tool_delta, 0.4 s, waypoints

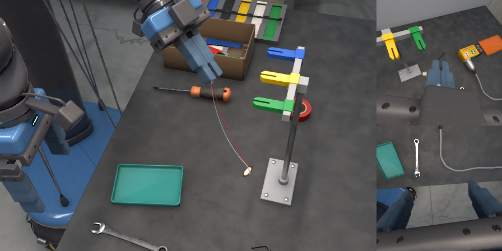R -230 559 372, 9 99 -12, -15 -10 -98, 94. L 7 538 541, 53 60 -59, -75 1 -66, 4. Camera 903, -4 78 63, 100 5 0

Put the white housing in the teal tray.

R501500501500500500500 L452546469458499532496
